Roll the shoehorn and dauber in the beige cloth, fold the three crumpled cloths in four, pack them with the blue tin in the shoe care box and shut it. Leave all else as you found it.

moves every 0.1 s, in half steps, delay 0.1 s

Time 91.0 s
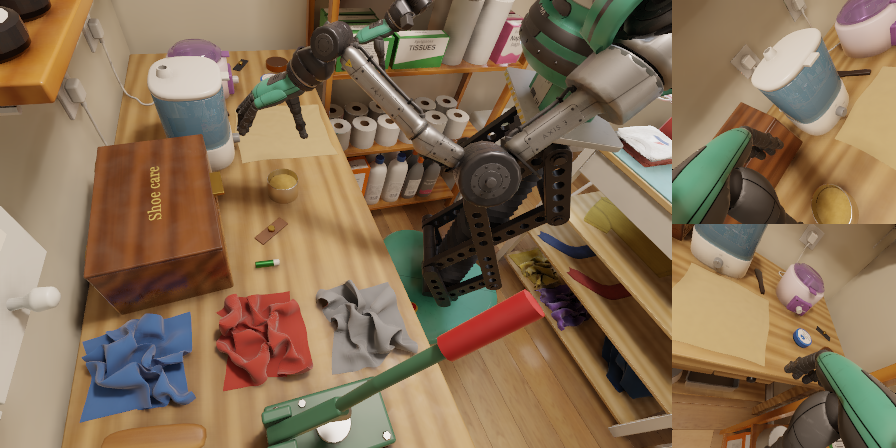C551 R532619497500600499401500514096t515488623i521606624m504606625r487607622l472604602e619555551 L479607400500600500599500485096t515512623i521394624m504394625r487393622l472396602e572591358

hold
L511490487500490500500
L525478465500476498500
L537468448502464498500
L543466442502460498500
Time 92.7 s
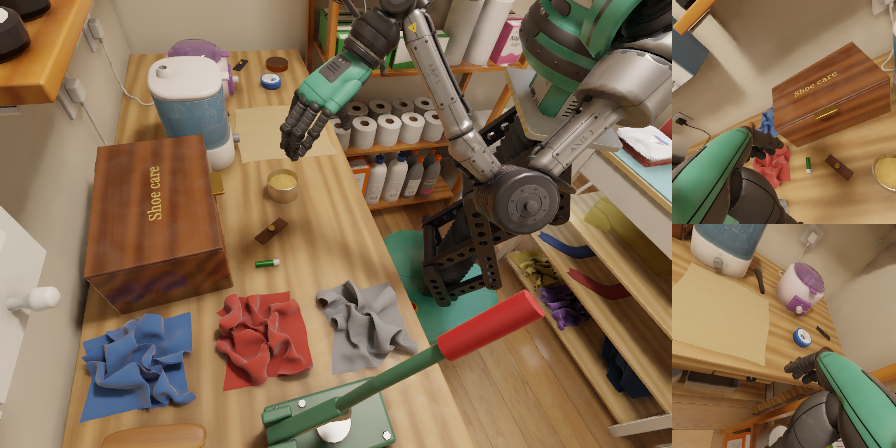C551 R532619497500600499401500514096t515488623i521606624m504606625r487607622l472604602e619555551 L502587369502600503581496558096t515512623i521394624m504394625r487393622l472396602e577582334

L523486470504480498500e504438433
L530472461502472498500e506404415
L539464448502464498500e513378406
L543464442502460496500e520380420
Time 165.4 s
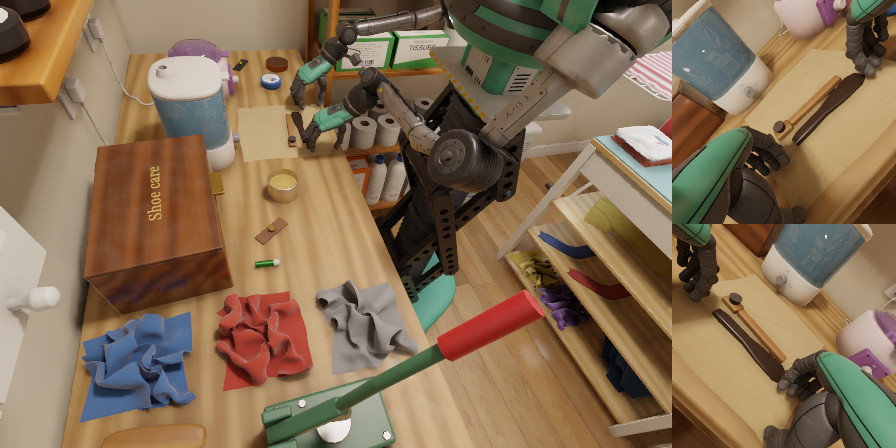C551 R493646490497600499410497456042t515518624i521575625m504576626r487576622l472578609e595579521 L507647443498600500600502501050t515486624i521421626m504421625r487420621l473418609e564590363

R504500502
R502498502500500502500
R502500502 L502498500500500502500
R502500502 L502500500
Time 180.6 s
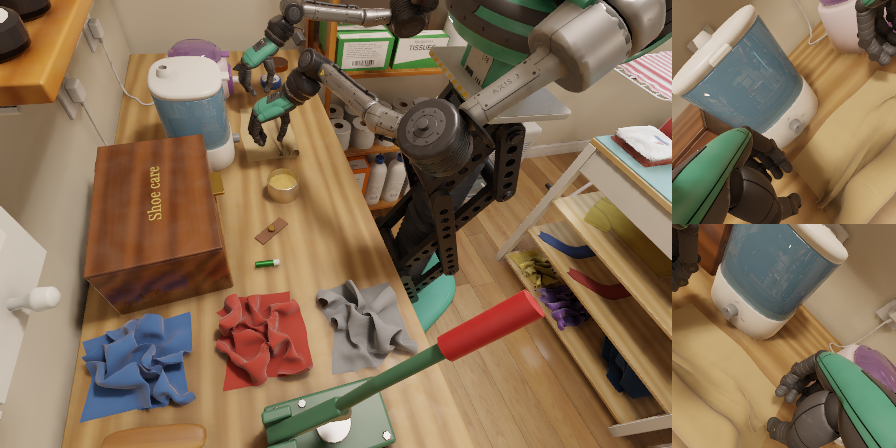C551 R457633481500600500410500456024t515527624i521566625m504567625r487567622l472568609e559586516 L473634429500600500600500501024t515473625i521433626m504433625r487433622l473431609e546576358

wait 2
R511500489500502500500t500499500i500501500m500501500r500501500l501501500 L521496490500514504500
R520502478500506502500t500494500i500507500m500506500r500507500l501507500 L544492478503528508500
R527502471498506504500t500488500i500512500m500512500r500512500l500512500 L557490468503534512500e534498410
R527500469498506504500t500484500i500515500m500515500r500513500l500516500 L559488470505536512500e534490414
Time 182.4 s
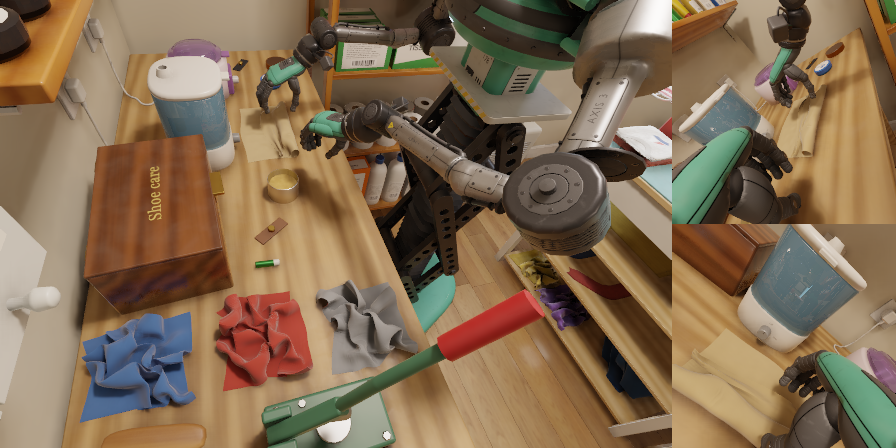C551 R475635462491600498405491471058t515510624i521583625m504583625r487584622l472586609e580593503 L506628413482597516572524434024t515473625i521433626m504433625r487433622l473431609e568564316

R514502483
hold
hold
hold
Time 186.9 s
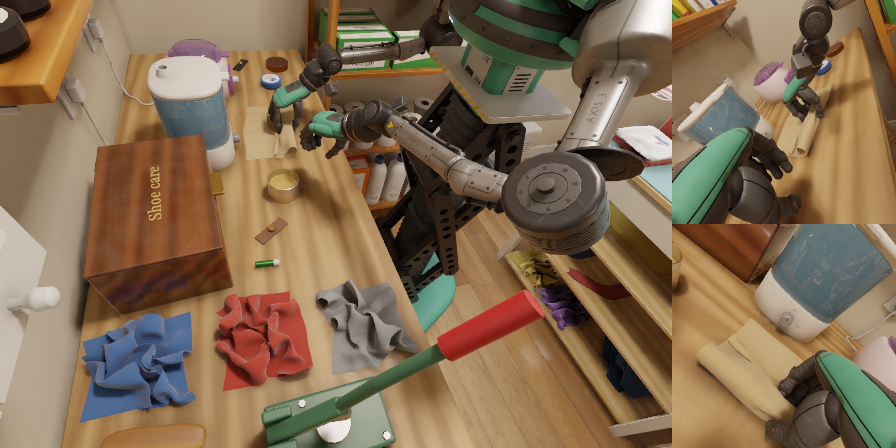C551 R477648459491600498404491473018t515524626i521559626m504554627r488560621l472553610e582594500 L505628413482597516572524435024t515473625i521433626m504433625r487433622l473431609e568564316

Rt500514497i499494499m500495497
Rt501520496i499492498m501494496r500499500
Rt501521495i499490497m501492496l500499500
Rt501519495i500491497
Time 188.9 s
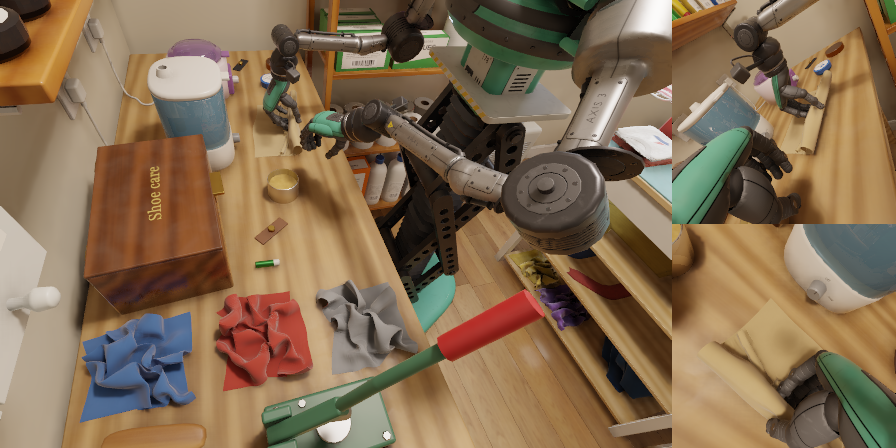C551 R482645460553583516420556476015t515526626i521558626m503554627r488559621l472549609e551593492 L505628413482597516572524435024t515473625i521433626m504433625r487433622l473431609e568564316

R502502502508500477500
R500500500503500490500
hold
hold
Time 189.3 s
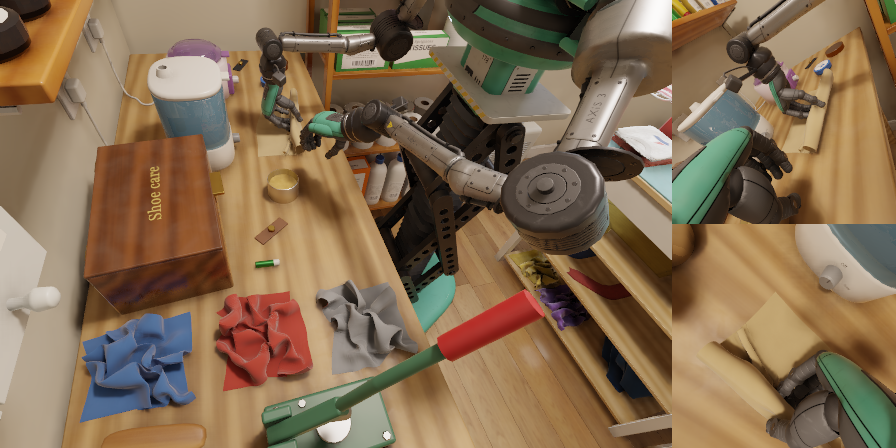C551 R483645461564574519429567478015t515526626i521558626m503554627r488559621l472549609e546592490 L505628413482597516572524435024t515473625i521433626m504433625r487433622l473431609e568564316

hold
R504500502t500513497i499495498m501493497l500501501
R504498502t500507498i500502499m501502498r500506500l498509502
R506498501t500497499i500512500m500511500r500513500l498520502
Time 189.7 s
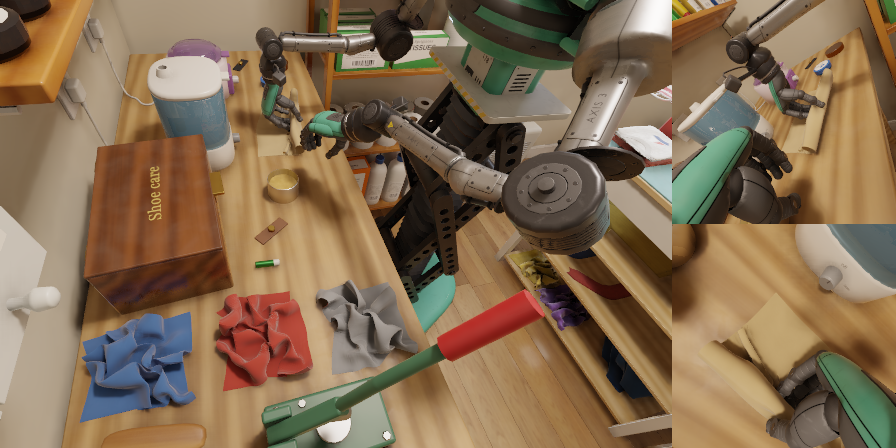C551 R483645461564574519429567478015t515526626i521558626m503555628r488559621l472550609e546592490 L505628413482597516572524435024t515473625i521433626m504433625r487433622l473431609e568564316

R504496502t500491499i500517500m500519499l500524500
R506496501t500488499i500515499m501515498r500511500l501517499
R506496501t500492500i500508500m501513498r500507500
R506498501t500497500i500503500m501506499l501506499
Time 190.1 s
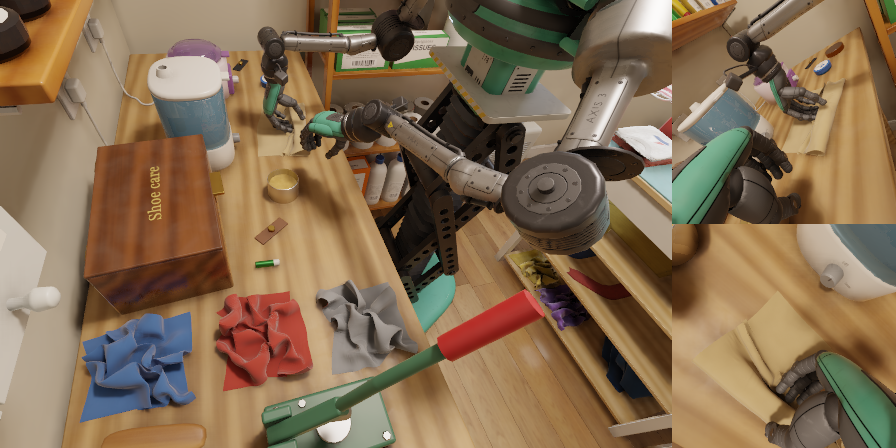C551 R484644461564575519429567478040t515519624i521575625m504572626r488574621l471574610e547592491 L505628413482597516572524435024t515473625i521433626m504433625r487433622l473431609e568564316

R504498502m500503500
R504498502
R504498502
R494496499
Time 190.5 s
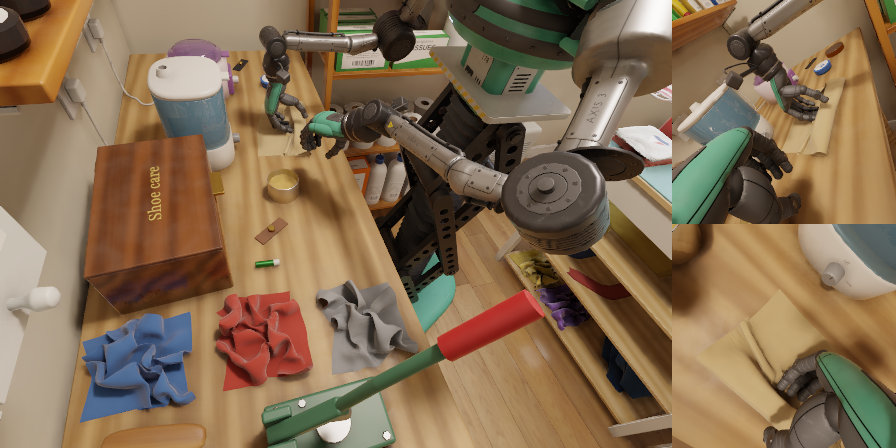C551 R485644461564575519429567478045t515517624i521576626m504577625r488577621l472578609e548593491 L505628413482597516572524435024t515473625i521433626m504433625r487433622l473431609e568564316

R484494496
R475492492
R475494492
R473492493
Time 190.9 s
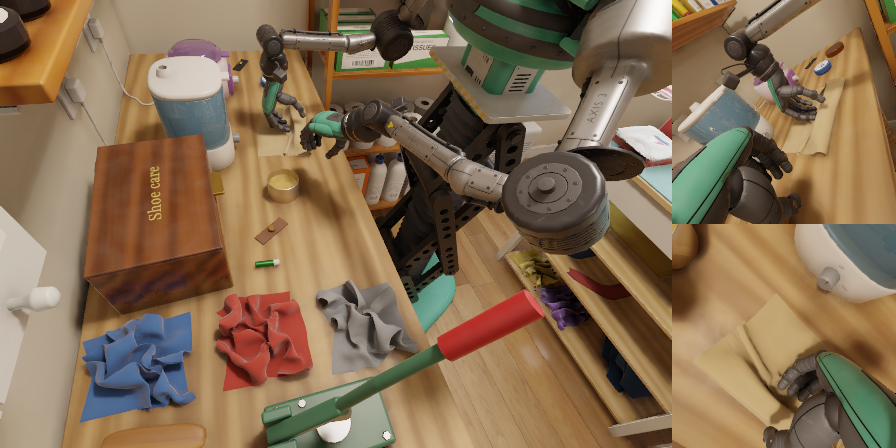C551 R482643460564574519429567478045t515517624i521576626m504577625r488577621l472579609e544591489 L505628413482597516572524435024t515473625i521433626m504433625r487433622l473431609e568564316

R475492492
R475492492
R477492494500500502500
R484486498497500510500
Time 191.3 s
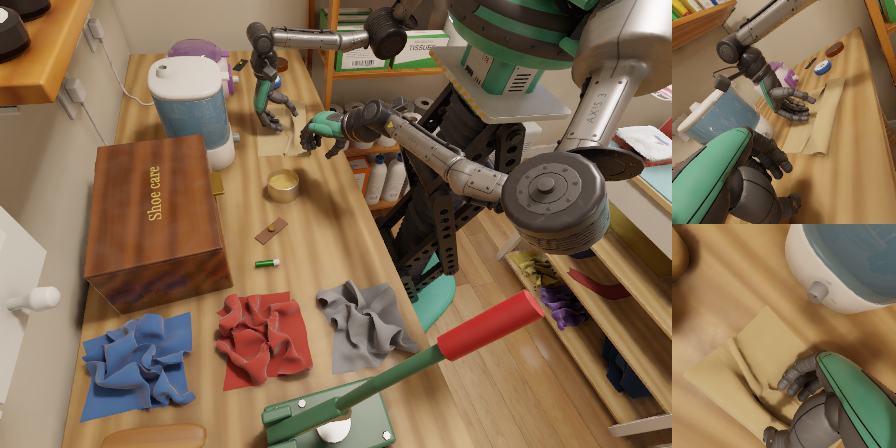C551 R477642459564574519429567478045t515517624i521576626m504577625r488577621l472579609e540590487 L505628413482597516572524435024t515473625i521433626m504433625r487433622l473431609e568564316

R494478499494502521500
R500472500493502527500
R502472500493502529500
R502472500491502527500
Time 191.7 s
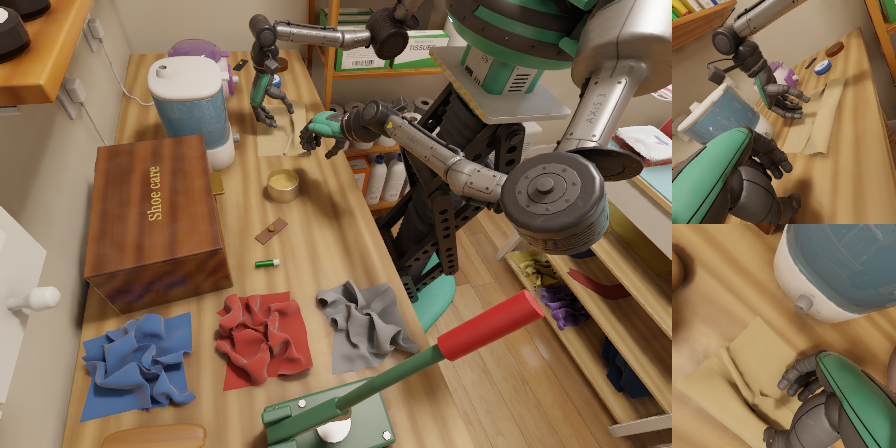C551 R475637458553583516420555477045t515517624i521576626m504577625r488577621l472579609e546592491 L505628413482597516572524435024t515473625i521433626m504433625r487433622l473431609e568564316

R500476500492502525500
R500484500496500516500
R500494500499500506500
hold
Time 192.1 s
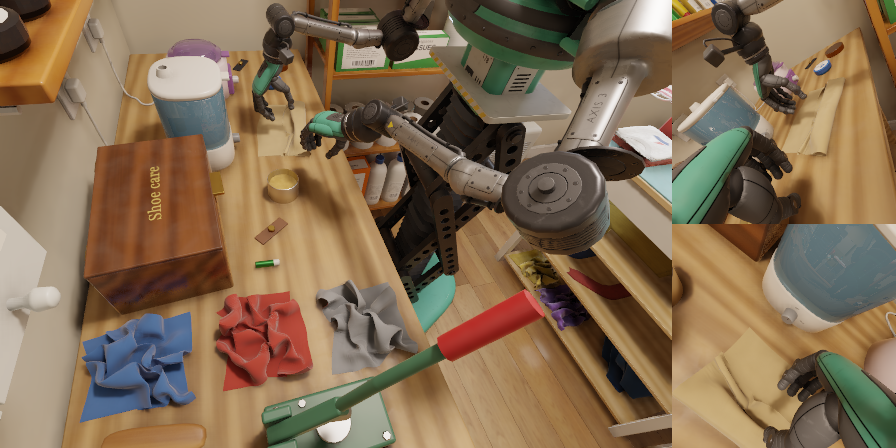C551 R474633458540591512413542475045t515517624i521576626m504577625r488577621l472579609e551593494 L505628413482597516572524435024t515473625i521433626m504433625r487433622l473431609e568564316

hold
R510504503497504514500t500495500i500505500m500505500r500505500l500505500
R523508506495506529500
R533510509491508535500e595512523
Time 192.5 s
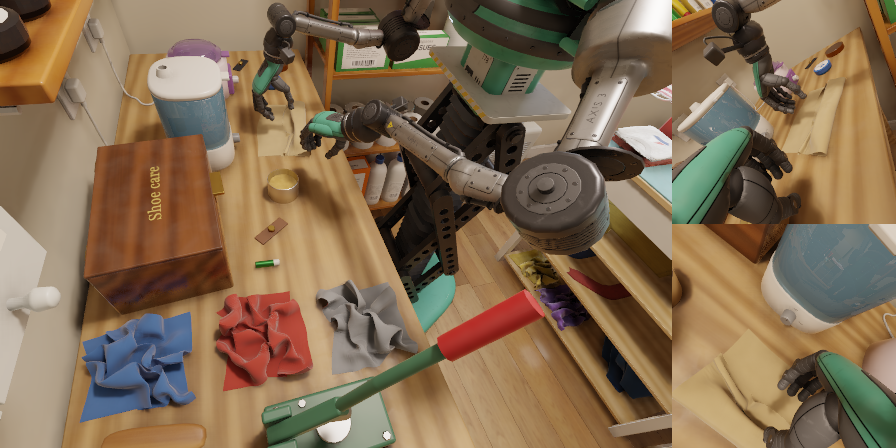C551 R475634458535593510410537476049t515515625i521579626m504579625r488579622l472581609e558594496 L505628413482597516572524435024t515473625i521433626m504433625r487433622l473431609e568564316

R533508509491506537500m500501500 L502498500
R531510509491508537500
R529510507493508537500
R529510505493508535500
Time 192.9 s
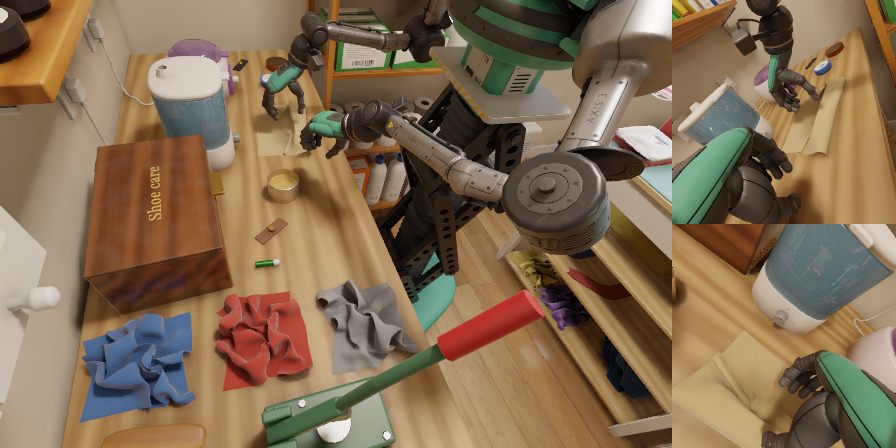C551 R480636460511599503403511480054t515512624i521581626m504582625r488582621l472583609e577594500 L505628413482597516572524435024t515473625i521433626m504433625r487433622l473431609e568564316

R529510507493506535500
R529512509491508537500
R529514507493508535500e582476500
R520518502494504523500e549482505
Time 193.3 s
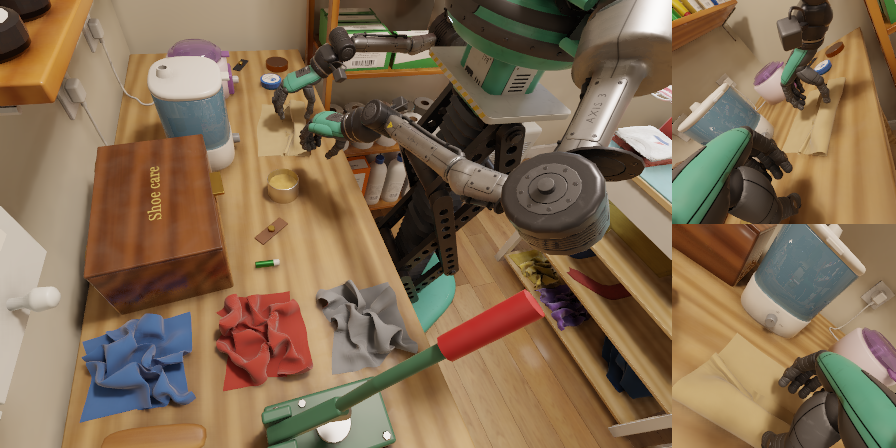C551 R485638461486599498402486486054t515512624i521581626m504581625r488582621l472583609e595590500 L505628413482597516572524435024t515473625i521433626m504433625r487433622l473431609e568564316

R510522501e515490511
R504526502e501498506
R502526502
R504528502
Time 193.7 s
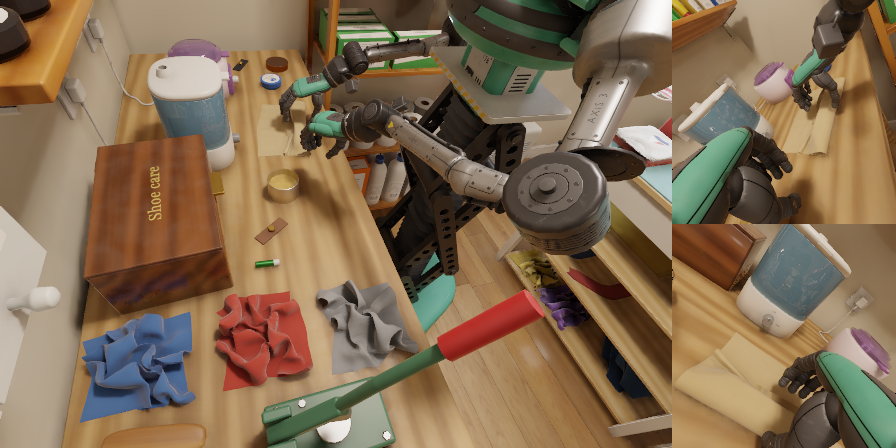C551 R487643462479598497403479487054t515512624i521581626m504581625r488582621l472583609e597589502 L505628413482597516572524435024t515473625i521433626m504433625r487433622l473431609e568564316

R504524502
R504516500
hold
hold
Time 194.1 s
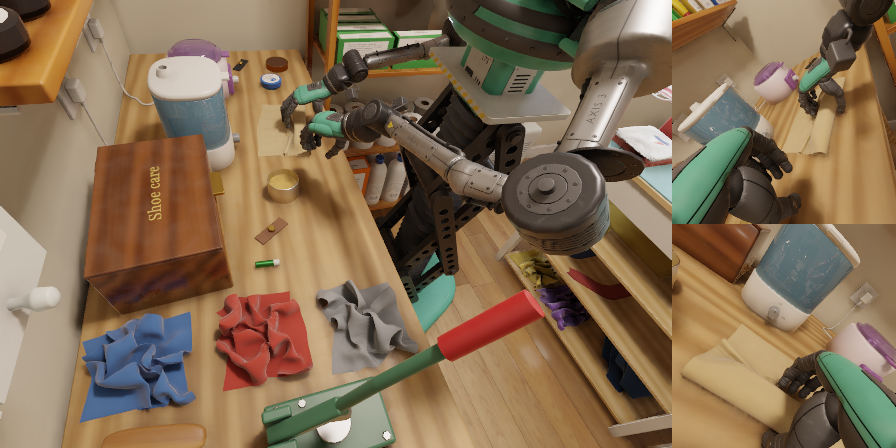C551 R488647462479598497403479487054t515512624i521581626m504581625r488582621l472583609e598589501 L505628413482597516572524435024t515473625i521433626m504433625r487433622l473431609e568564316

hold
Rt500502500i500499500r500497500l500497500
Rt500506500i500497500m500499500
R500500500t500502500i500498500m500498500r500498500l500498500
Rt500503500i500498500
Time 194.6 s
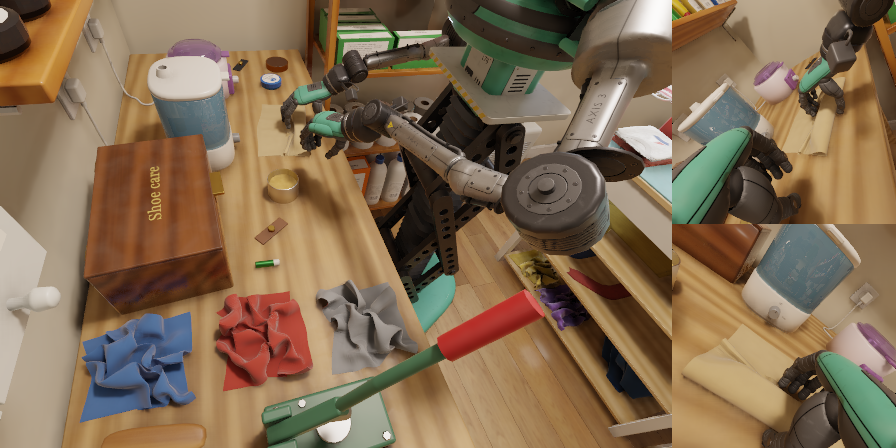C551 R488647462479598497403479487049t515516625i521579626m504580625r488579621l472581609e597589501 L505628413482597516572524435024t515473625i521433626m504433625r487433622l473431609e568564316

Rt500507499i500496499m500497499r500497500l500497500
Rt500503500i500496500m500496500
R500502500t500503500i500498500m500499500
Rt500498500i500499500m500499500
Rt500502500i500497500m500496500r500496500l500497500
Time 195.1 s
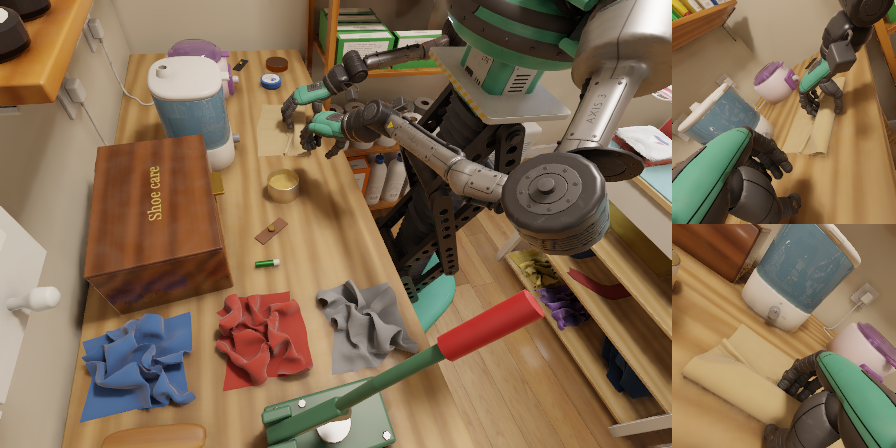C551 R488647462479598497403479487042t515520624i521576625m504577625r488576622l472578609e597589501 L505628413482597516572524435024t515473625i521433626m504433625r487433622l473431609e568564316

hold
Rm500496500
Rt500504500i500498500m500501500r500496500l500495500
Rt500508499i500496500m500499500r500496500
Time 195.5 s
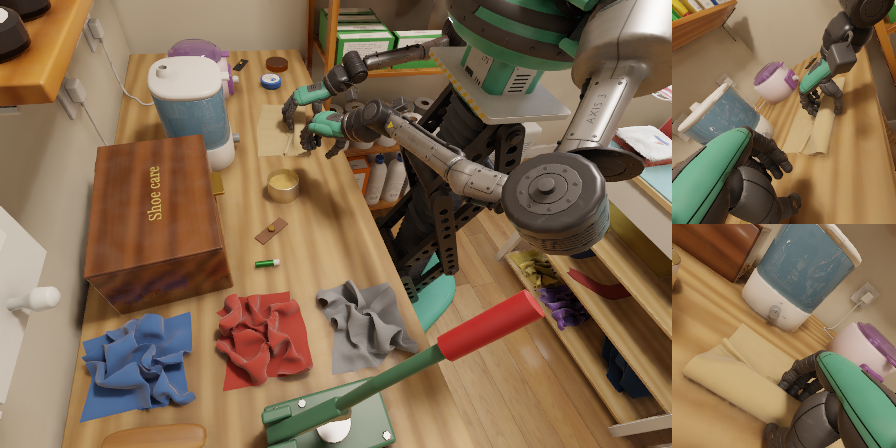C551 R488647462479598497403479487037t515521624i521573625m504573625r488573622l472575609e597589501 L505628413482597516572524435024t515473625i521433626m504433625r487433622l473431609e568564316

R500500500t501512498i500494499m500498500r500496500l500496500
R500502500i500494499m500496500r500497500l500497500
Rt500507498i500495499m500496499r500497500l500497500
Rt500505499i500496500m500496500r500496500l500496500
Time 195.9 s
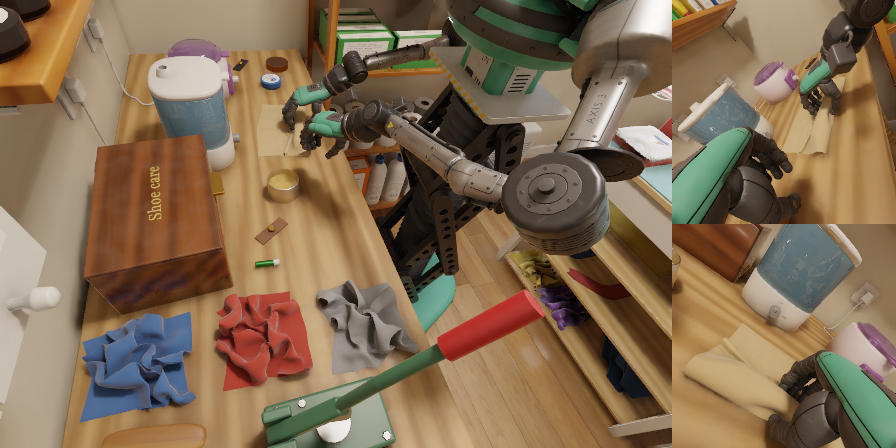C551 R488648462479598497403479487022t516532623i521567625m504571625r488568622l472570609e597589501 L505628413482597516572524435024t515473625i521433626m504433625r487433622l473431609e568564316

hold
Rt500505499i499495499m500498500
Rt500507499i499494499m500498500r500496500l501498500
hold
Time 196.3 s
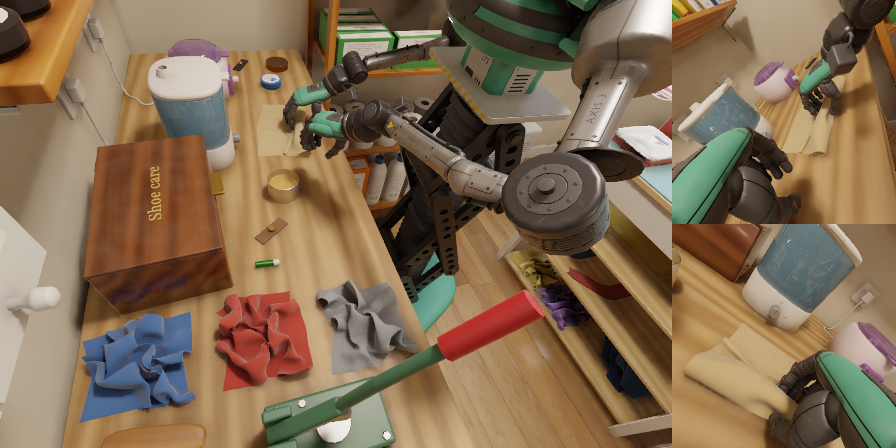C551 R488648462479598497403479487021t516531623i521566625m504567625r488566622l472567609e597589501 L505628413482597516572524435024t515473625i521433626m504433625r487433622l473431609e568564316

Rm500498500l500498500
Rt500508498i500493499m500498500r500496499l500498500
Rt500509497i500493498m500498499l500498500
Rm500498499l500498500
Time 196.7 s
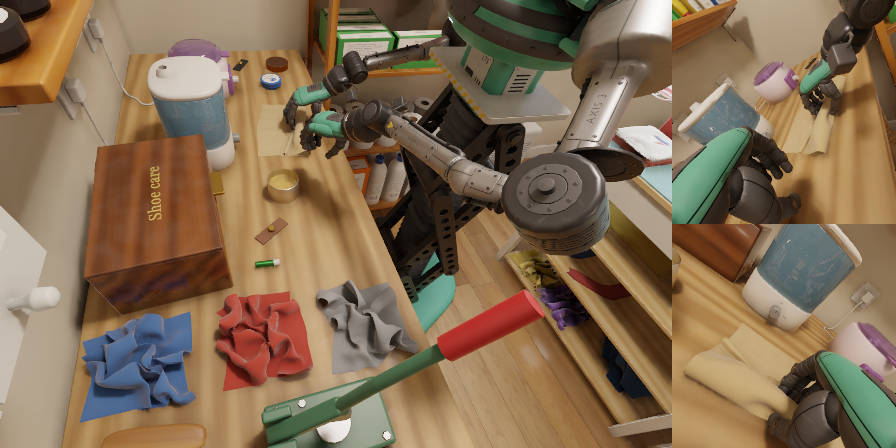C551 R488647462479598497403479487020t516531624i520566626m504566625r487565622l472564609e597589501 L505628413482597516572524435024t515473625i521433626m504433625r487433622l473431609e568564316

Ri500493498m500498499
Rt500510498
R500500502500500498500t500512497i500492498m500497499
R500494502503500488500t500514496r501497499
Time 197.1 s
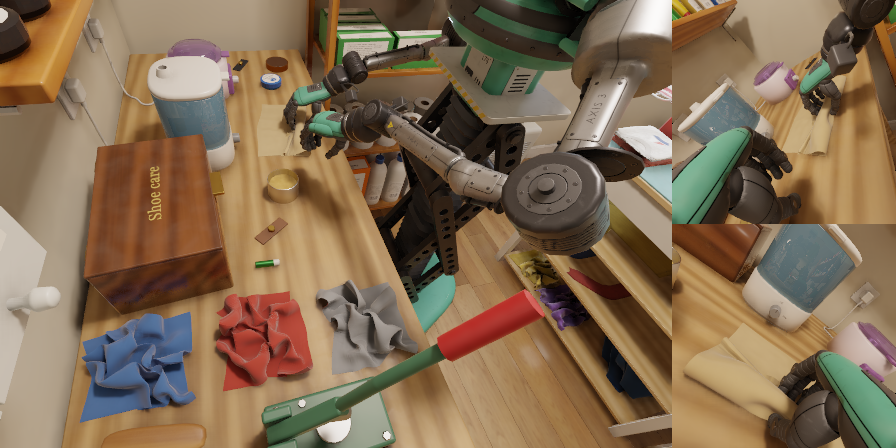C551 R488648462479598497403479487019t516531624i521565625m504566624r487564622l472562609e597589501 L505628413482597516572524435024t515473625i521433626m504433625r487433622l473431609e568564316

R500490504506498475500i500491498
R502486504505496467500
R502486504505494463500r500497499
R502484504505496463500
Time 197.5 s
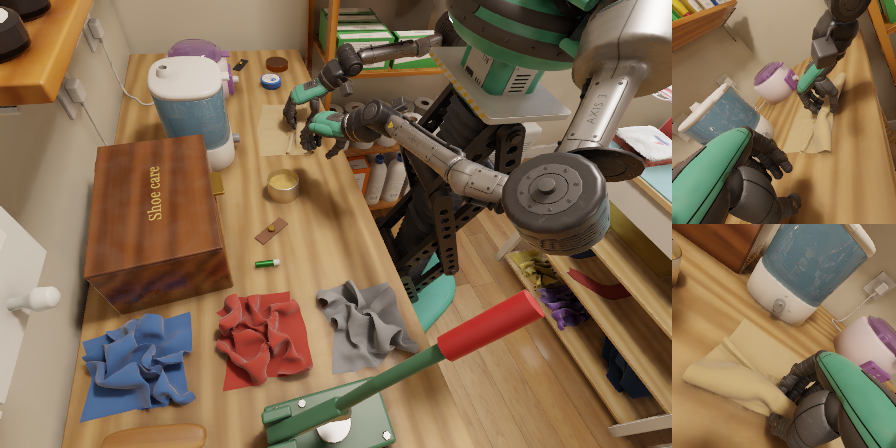C551 R489646463496600500401496485017t516533623i521565625m504565624r488564622l472562609e589591505 L505628413482597516572524435024t515473625i521433626m504433625r487433622l473431609e568564316

R502484504507496465500
R504486504507496465500
R504486502507496465500
R504486504507496465500
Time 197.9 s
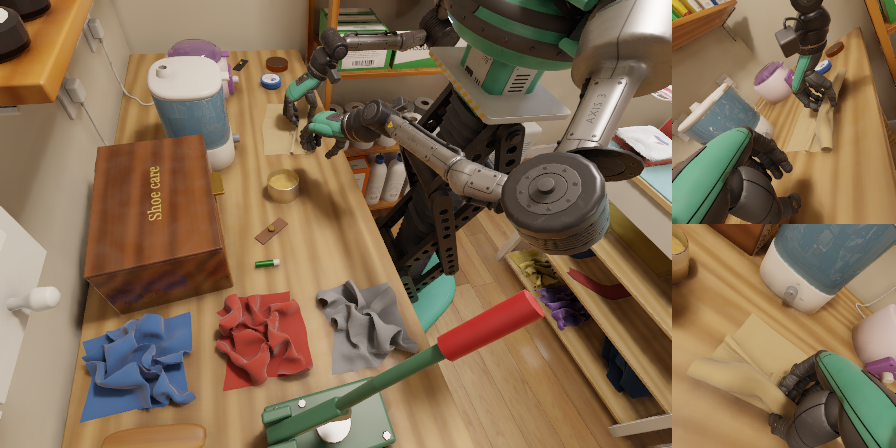C551 R491643463520598504404521482017t516533623i521565625m504565624r488564622l472562609e578592505 L505628413482597516572524435024t515473625i521433626m504433625r487433622l473431609e568564316

R502488504507496465500
R502488504507496465500
R502488504509496465500
R504488504509496465500
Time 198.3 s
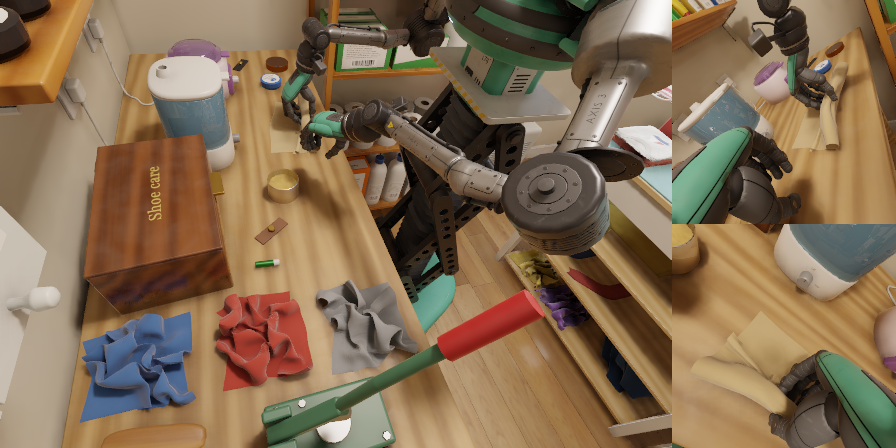C551 R492641464543590509412544481017t516533623i521565625m504565624r488564622l472562609e566593503 L505628413482597516572524435024t515473625i521433626m504433625r487433622l473431609e568564316

R504488502509496465500
R504488502509496465500
R504488502509496467500
R506490503509496467500
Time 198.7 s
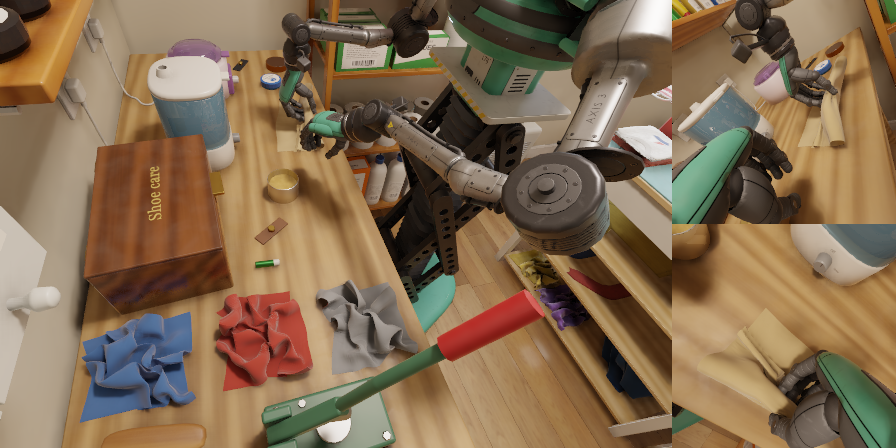C551 R494638465563576516426565482017t516533623i521565625m504565624r488564622l472562609e555593499 L505628413482597516572524435024t515473625i521433626m504433625r487433622l473431609e568564316

R506490503509496467500
R504492502509496467500e445482493
R504494500509494467500e432466523
R504498504509496467500e423452537
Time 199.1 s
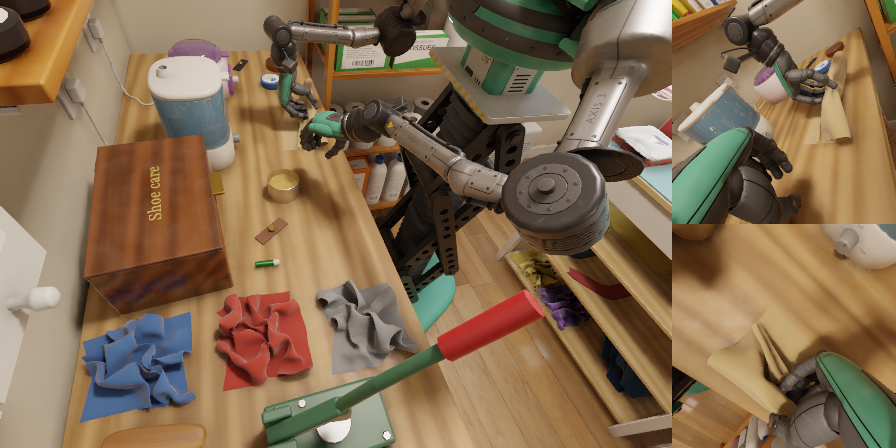C551 R496636465578559522443581484017t516533623i521564625m504565624r487564622l472562609e544589498 L505628413482597516572524435024t515473625i521433626m504433625r487433622l473431609e568564316

R507504507511496467500e427450531
R507504505511498467500e431454515
R507504505509498469500e440460502
R502502504506500479500
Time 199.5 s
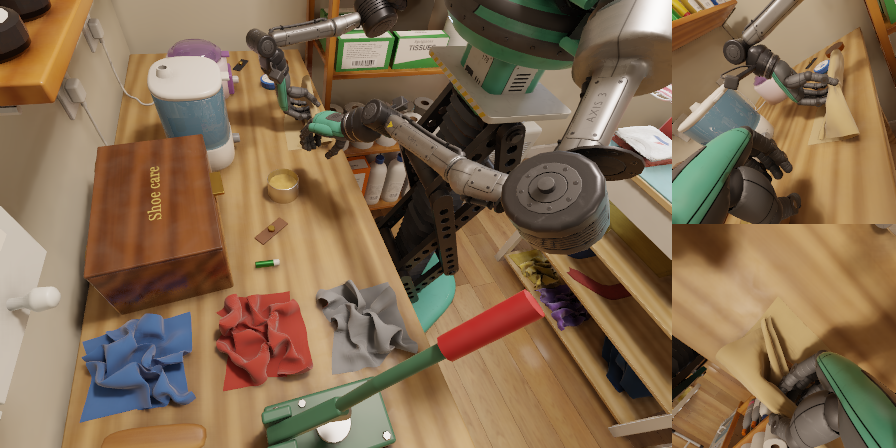C551 R497635466588537528465593489017t516533623i521564625m504565624r487564622l472562609e530580502 L505628413482597516572524435024t515473625i521433626m504433625r487433622l473431609e568564316

hold
hold
hold
hold
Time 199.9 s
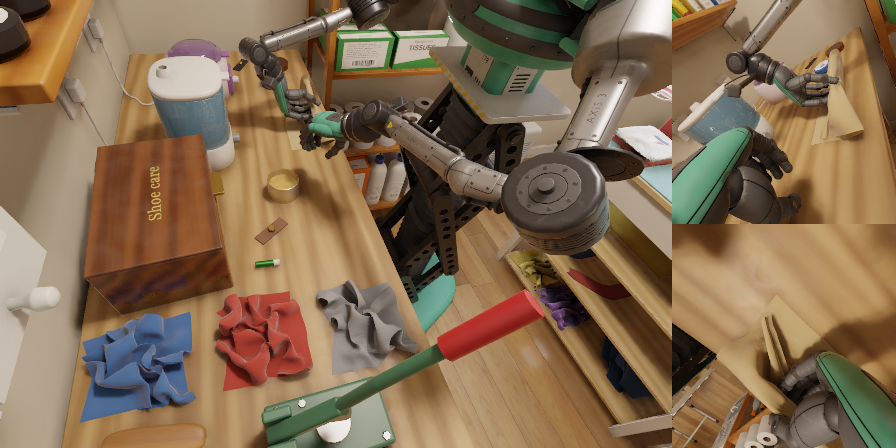C551 R498635467591531529471595491017t516533623i521564625m504565624r487564622l472562609e528579501 L505628413482597516572524435024t515473625i521433626m504433625r487433622l473431609e568564316

hold
hold
hold
hold
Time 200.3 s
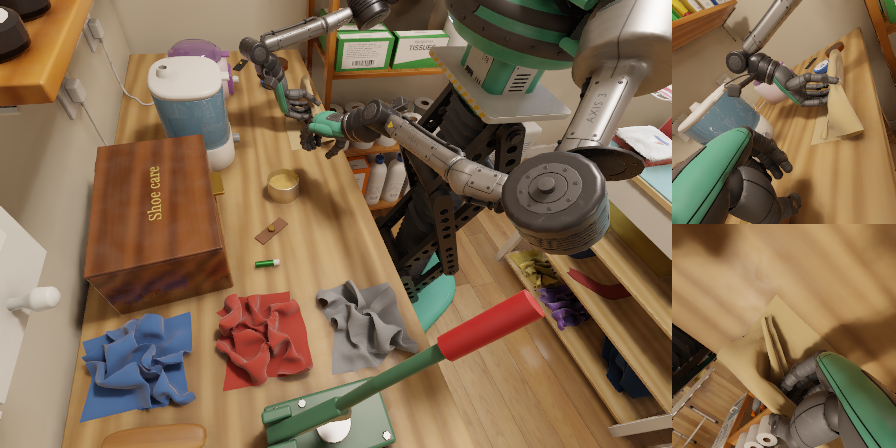C551 R498635467591531529471595491017t516533623i521564625m504565624r487564622l472562609e528579501 L505628413482597516572524435024t515473625i521433626m504433625r487433622l473431609e568564316

hold
hold
R504498502495500515500e507492533
R506498503491500529500e520486560
R511496505489500535500
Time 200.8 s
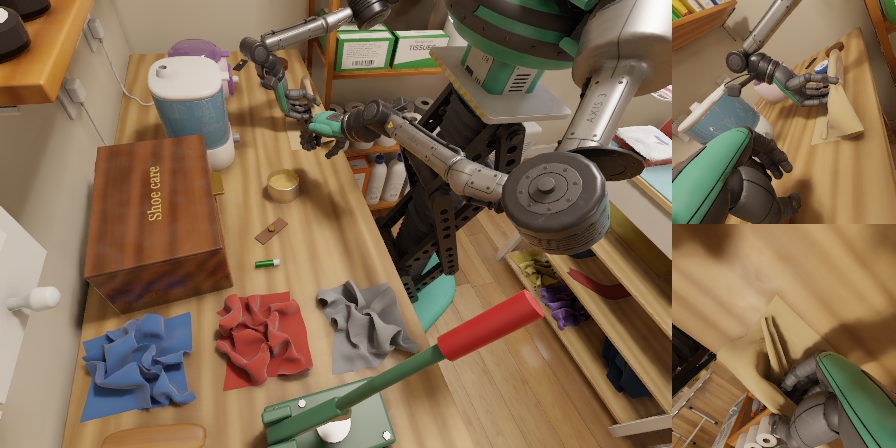C551 R498636467589537528465593489017t516533623i521564625m504565624r487564622l472562609e530578507 L505628413482597516572524435024t515473625i521433626m504433625r487433622l473431609e568564316

R512496503489500535500
R512498503487500535500
R510500503487500535500
R508500503489500535500
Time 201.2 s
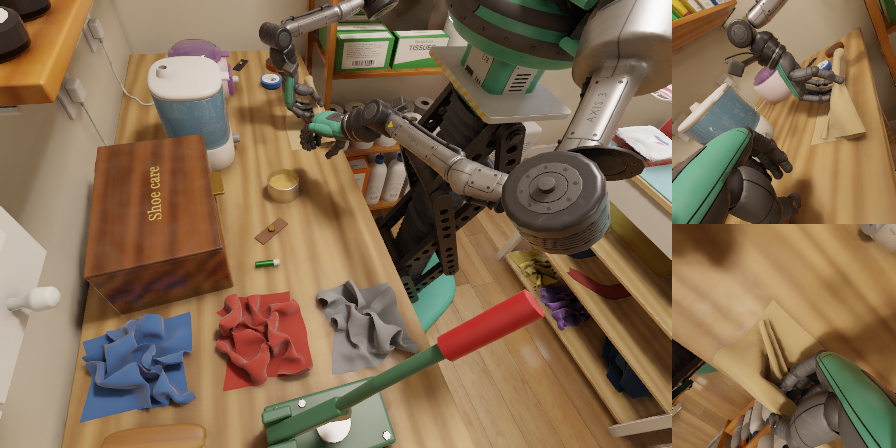C551 R500636467576560525443580482017t516533623i521564625m504565624r487564622l472562609e538576519 L505628413482597516572524435024t515473625i521433626m504433625r487433622l473431609e568564316

R510500503489500535500
R510500503487500535500
R512502503487500533500
R512502503489500535500
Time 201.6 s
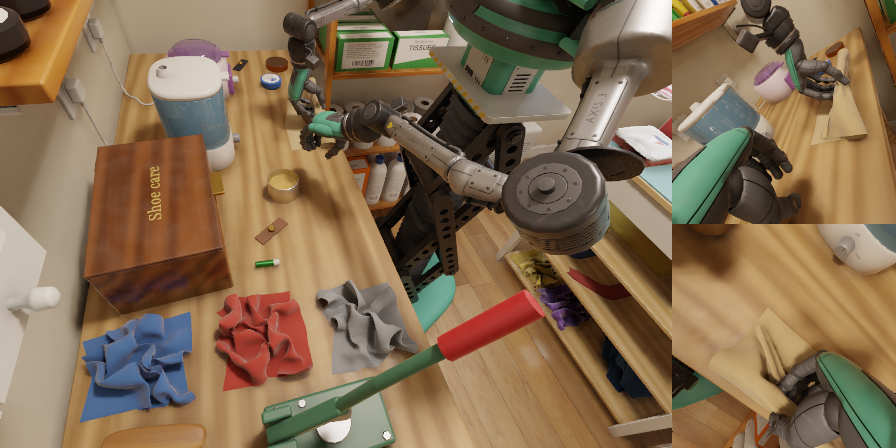C551 R501637467559578519425562476016t516533623i521564625m504565624r487564622l472562609e546572528 L505628413482597516572524435024t515473625i521433626m504433625r487433622l473431609e568564316

R500500500500500500500m500498500l500499500
Rt500503499i500498499m500498500
Ri500498499r500499500l500498500
Rt500503500i500497500m500498500
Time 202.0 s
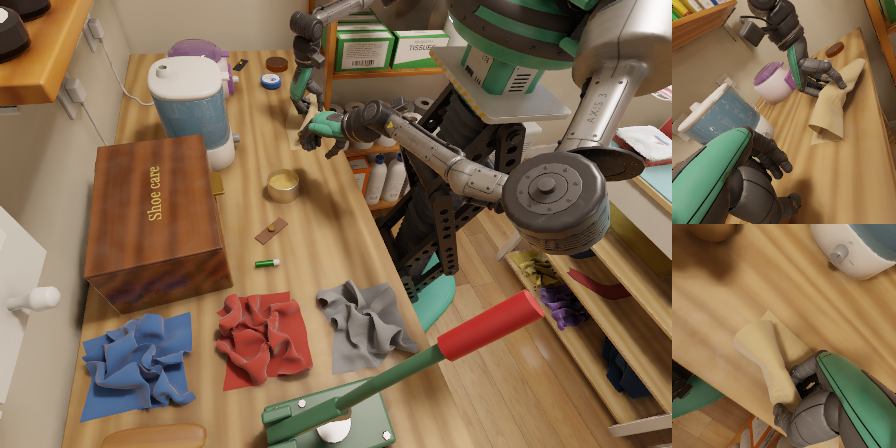C551 R501637467559579519425562476001t516543620i521557623m504562624r488562621l472562609e546572528 L505628413482597516572524435024t515473625i521433626m504433625r487433622l473431609e568564316

hold
Ri500497499r500499500l500499500
Rt501505499i500495499m500497500l500498500
hold
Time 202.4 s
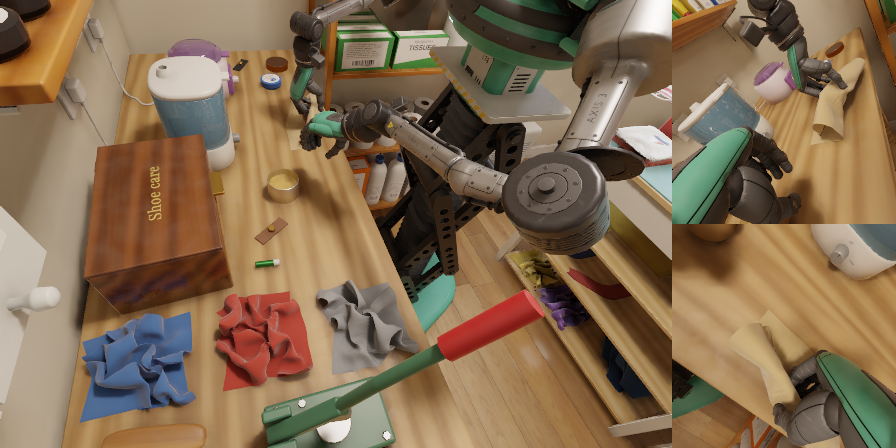C551 R501637467559578519425562476001t516543621i521557624m504562624r488561621l472560609e546572528 L505628413482597516572524435024t515473625i521433626m504433625r487433622l473431609e568564316

Rm500497499r500499500
Rt499491503i500503501m500500501l500499500
Rm500496501r500495500l500495500
hold
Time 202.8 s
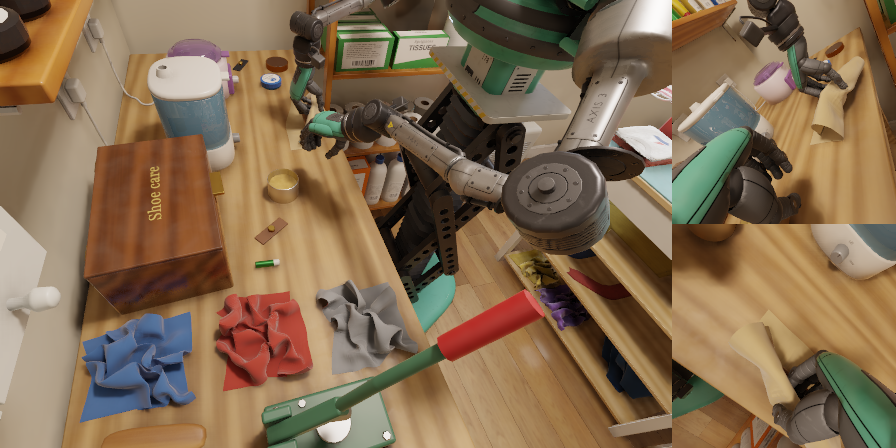C551 R501637467559578519425562476004t516540623i521557625m504561625r488560621l472558609e546572528 L505628413482597516572524435024t515473625i521433626m504433625r487433622l473431609e568564316

Rm500494500r500495500l500494500
Rm500493499r500495500l500494500
Rm500493499r500495500
Rm500493499r500495500
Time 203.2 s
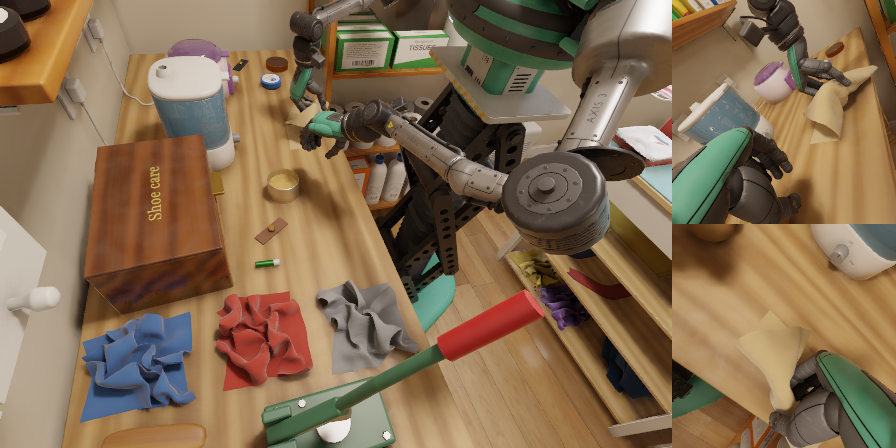C551 R501637467559578519425562476008t515534625i521560625m504554626r488554622l472551610e546572528 L505628413482597516572524435024t515473625i521433626m504433625r487433622l473431609e568564316

Rm500494500r500495500
Rt500505499i500498500m500498499r500498500l501503500
Rt500512497i500495499m500497498l501502500
Rt501518495i499492498m501496497r500499500l500501500
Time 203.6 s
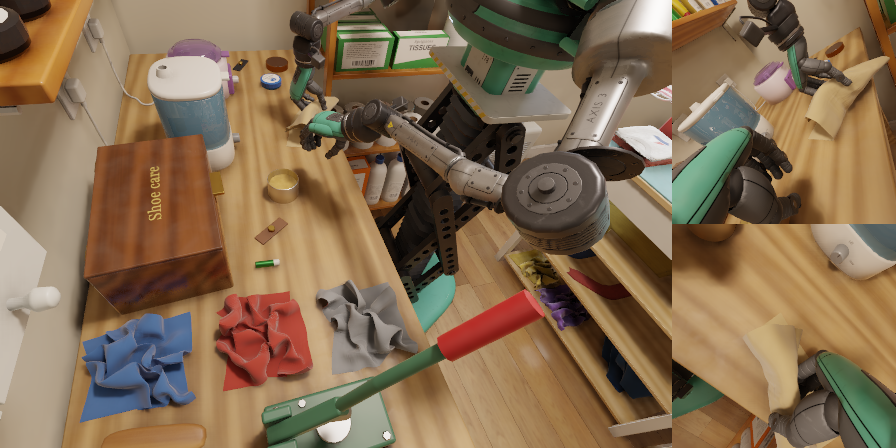C551 R501637467559578519425562476006t516534625i521559626m504551626r487550622l473550609e546572528 L505628413482597516572524435024t515473625i521433626m504433625r487433622l473431609e568564316

Rt501517494i499492497m501495497
Rt500512496
Rt500506498i500497499m500496498r500499499
R500498500t500504499i500498500e517520488
